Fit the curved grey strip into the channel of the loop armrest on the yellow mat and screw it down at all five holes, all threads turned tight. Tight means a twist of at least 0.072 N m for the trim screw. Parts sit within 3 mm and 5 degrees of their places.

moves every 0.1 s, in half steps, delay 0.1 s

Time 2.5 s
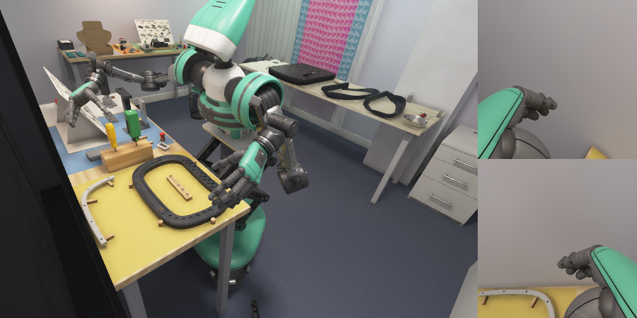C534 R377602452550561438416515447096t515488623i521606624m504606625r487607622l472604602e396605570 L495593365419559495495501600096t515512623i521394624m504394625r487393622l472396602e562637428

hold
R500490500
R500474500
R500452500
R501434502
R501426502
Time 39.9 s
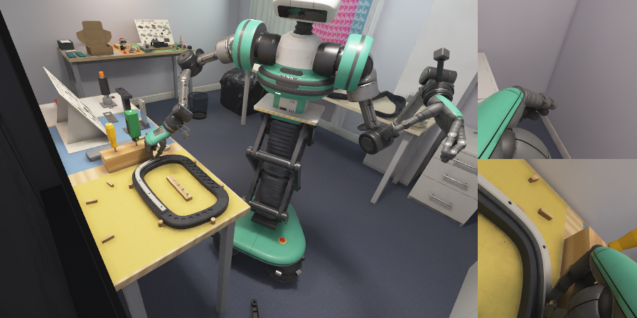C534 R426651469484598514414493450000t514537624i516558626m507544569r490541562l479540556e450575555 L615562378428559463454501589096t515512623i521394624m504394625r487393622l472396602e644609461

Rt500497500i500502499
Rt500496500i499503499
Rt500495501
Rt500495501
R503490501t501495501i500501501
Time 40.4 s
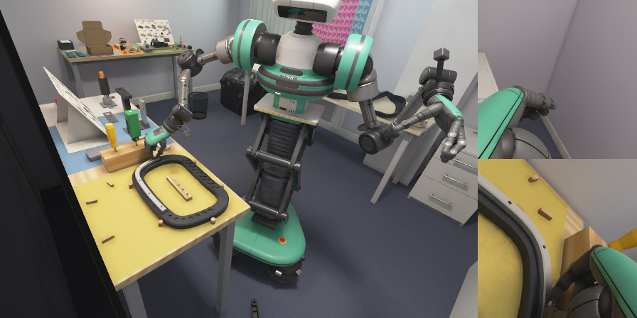C534 R426651469484598514414493450002t514535623i516561625m507544570r490541562l479540556e450575555 L615562378428559463454501589096t515512623i521394624m504394625r487393622l472396602e644609461

R503470501t501495501
R515460482500496500500t501498500m500500501r500500501l500500501
R539468453502492499500i500501500m500500502r500500502l500500502
R562486429503488498500t500501500r500499503
R573500416503486498500m499500502r500499503l500500502
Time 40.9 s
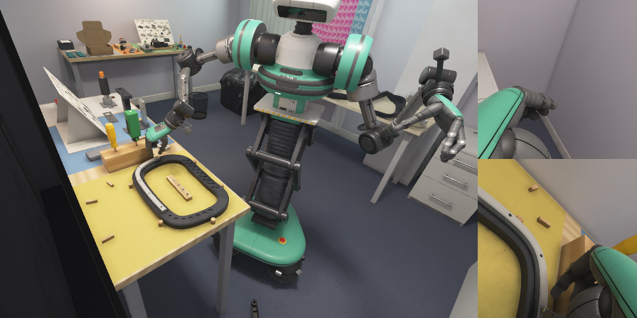C534 R429645465484598514415493448008t515530624i516562626m507544570r490541563l479540557e450576553 L615562378428559463454501589096t515512623i521394624m504394625r487393622l472396602e644609461

R577506411502486496500m499500502e528574427
R577508411502486496500m500500502l500499501e528562419
R568518420502486496500m500500502
R554538439501488497500l500499501
R534548463
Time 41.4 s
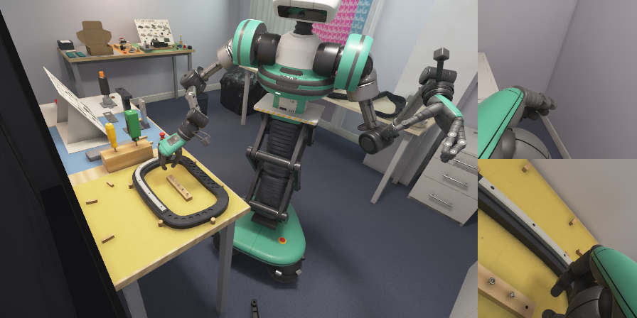C534 R448647444485598516422498438007t515531624i516563626m506544573r491540565l479539559e457593536 L615562378428559463454501589096t515512623i521394624m504394625r487393622l472396602e644609461

R514546484500498500500
R502532496
R498516501
hold
hold
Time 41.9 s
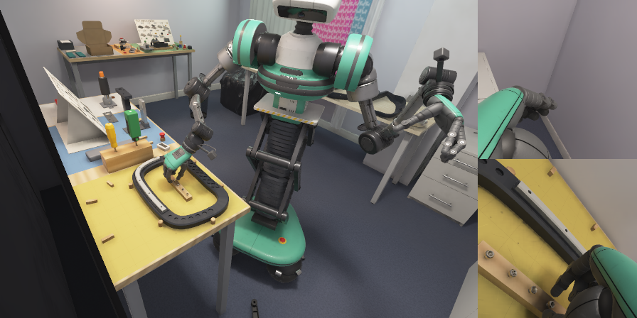C534 R452656439485598516423498436007t515531624i516563626m506544574r491540566l479539559e461598531 L615562378428559463454501589096t515512623i521394624m504394625r487393622l472396602e644609461

hold
R500502500t500502500i500497500
R501504502t500504500i500495500
R501504502t500504500i500495500
Rt500504500i500496500
Rt501504499i501495498m500500499
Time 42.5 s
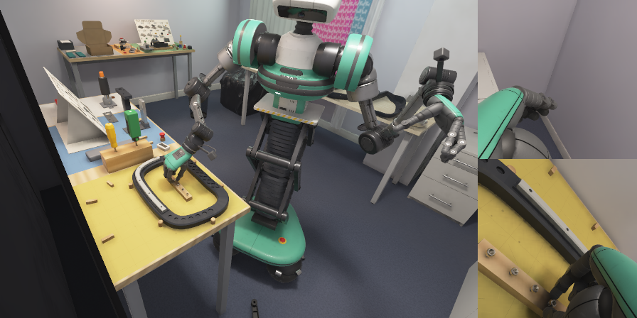C534 R452656439485598515423498436002t515534624i516559626m506544574r491540566l479539559e462598531 L615562378428559463454501589096t515512623i521394624m504394625r487393622l472396602e644609461

Rt501505499i501494498m500500497r499500498l501500498
Rt501505499i501493498r500500497
Rt500505499i501492498m500500497l501500497
Rm500500497r500500497
Rm500500497r500500497l500500498
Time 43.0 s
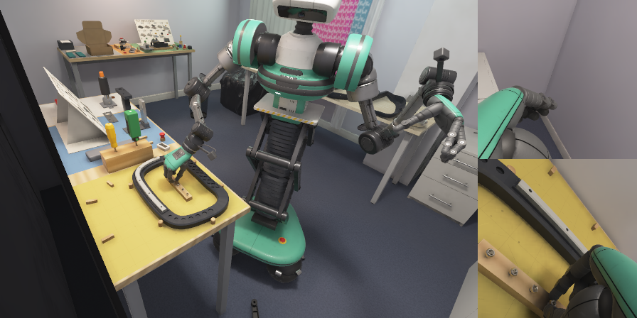C534 R452656439485598515423498436000t515537624i516558626m506544571r491540563l479539557e462598531 L615562378428559463454501589096t515512623i521394624m504394625r487393622l472396602e644609461

R500500500i501493498m500500497l500500498
Rt500503499i501494498m500500497r500501498l500501498
Ri501495498
Rt501502499i501496499m500500499
Rm500500501r499501501
R501494502t500502499l500500501
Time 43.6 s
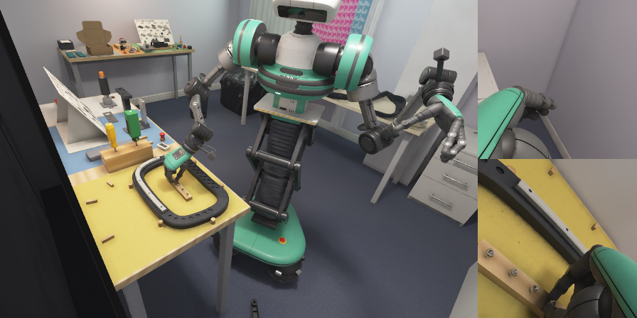C534 R452656439485598515423498436000t515536624i516557626m506544567r491541560l479540554e462598531 L615562378428559463454501589096t515512623i521394624m504394625r487393622l472396602e644609461

R501486502m500500502
R500472500t500501500
R499460498t500502500r500500501
R488450503i500497499m500500501
R469444510500502500500t500503499l501500501
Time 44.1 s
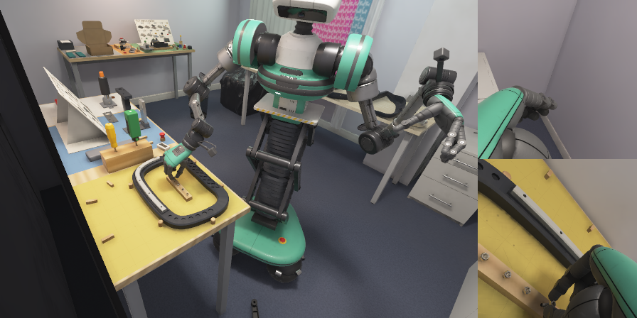C534 R453652439485598515423498436000t515536624i516556626m506544569r490541561l478540555e461597531 L615562378428559463454501589096t515512623i521394624m504394625r487393622l472396602e644609461

R443452518500504500500
R420472526500508500500e471464525
R405492533500510500500m500500501e473462528
R397498535500510500500
R401500533500508500500
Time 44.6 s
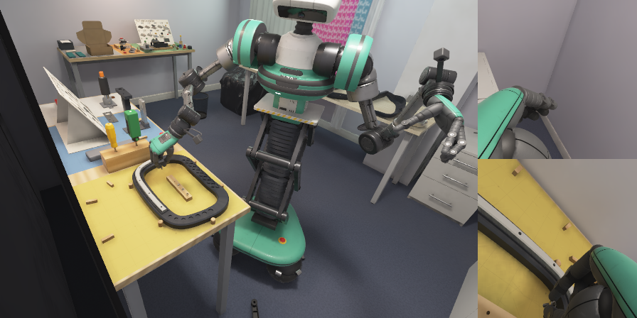C534 R437643444486598516421498439000t515536624i516556625m506544570r490541562l479540556e454590536 L615562378428559463454501589096t515512623i521394624m504394625r487393622l472396602e644609461

R410502529501508502500
R428508523499506503500
R451518516
R473522510
R489516505
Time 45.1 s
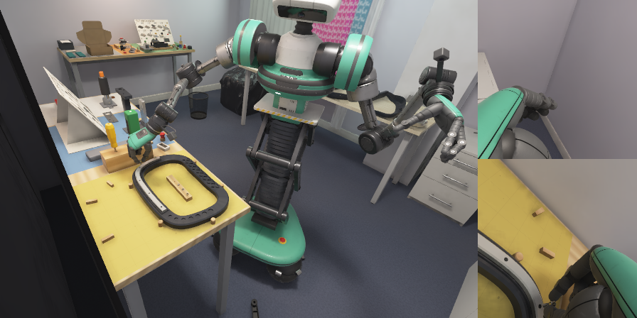C534 R417645450486598517417498444000t515536624i516556625m506544570r490541562l479540556e452585541 L615562378428559463454501589096t515512623i521394624m504394625r487393622l472396602e644609461

R497508502500500500500
hold
hold
hold
R503502498
R506504499
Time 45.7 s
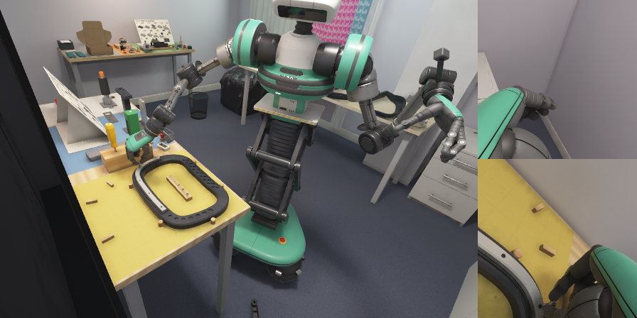C534 R415647451486598517417498444000t515536624i516556625m506544570r490541562l479540556e452585541 L615562378428559463454501589096t515512623i521394624m504394625r487393622l472396602e644609461

R504504500
R498504501
hold
R498504501
R498502501
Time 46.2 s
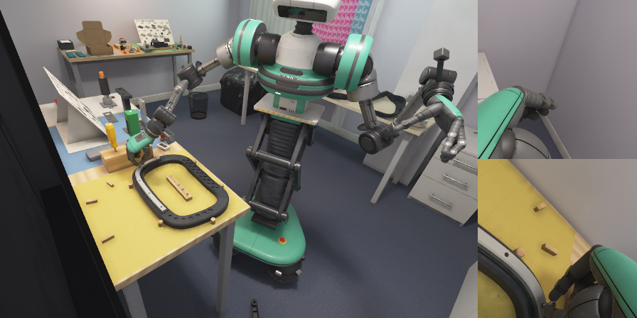C534 R416648451486598517417498444000t515536624i516556625m506544570r490541562l479540556e452586540 L615562378428559463454501589096t515512623i521394624m504394625r487393622l472396602e644609461

R498504501
hold
R500504500
hold
hold
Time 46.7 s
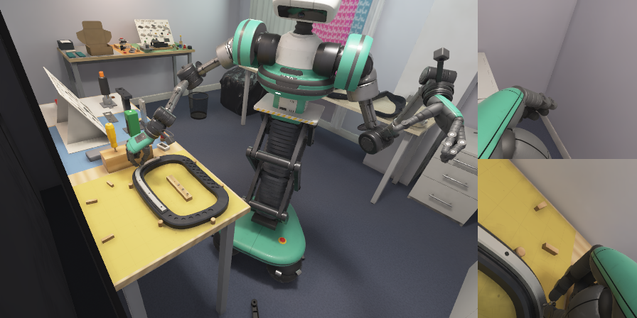C534 R416649451486598517417498444000t515536624i516556625m506544570r490541562l479540556e452586540 L615562378428559463454501589096t515512623i521394624m504394625r487393622l472396602e644609461

hold
R500502500
R500506500
R500508500
R500508500
hold
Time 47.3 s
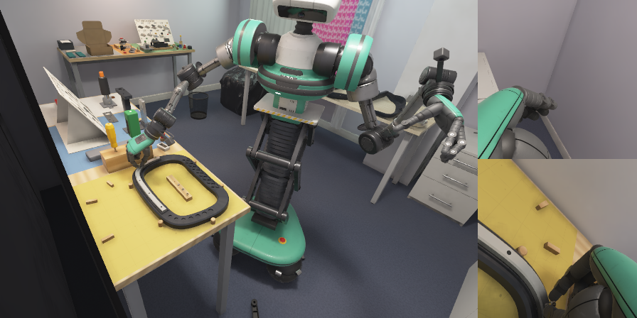C534 R416650451486598517417498444000t515536624i516556625m506544570r490541562l479540556e453587540 L615562378428559463454501589096t515512623i521394624m504394625r487393622l472396602e644609461

hold
hold
Rt501502500i500498500
Rt500501500i500499500
Rt500499500i500501500
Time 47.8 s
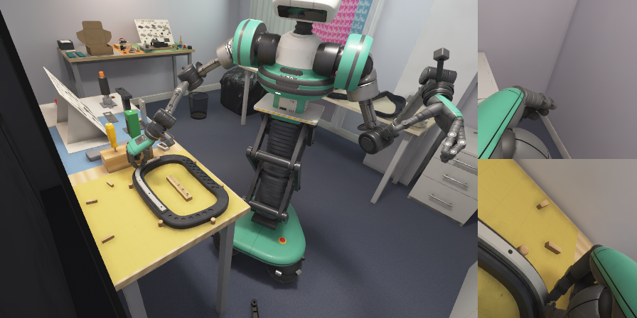C534 R416651451486598517417498444000t515536624i516557626m506544570r490541562l479540556e453587540 L615562378428559463454501589096t515512623i521394624m504394625r487393622l472396602e644609461

Rt500498500
Rt500498500i500502500
Rt500497500i500503500
Rt500497500i499505500m500500501r500500501
Rm500500502r500500502l500500502
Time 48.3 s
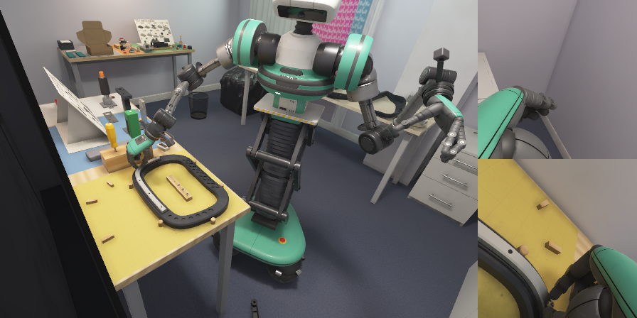C534 R416651451486598517417498444004t515533624i516559626m506544570r490541562l479540556e453587540 L615562378428559463454501589096t515512623i521394624m504394625r487393622l472396602e644609461

Rr500499503l500499502
Rm500500502r500499503l500499502
R500496500
R503480501m500500501l500500501
R508464498m500499501l500500501
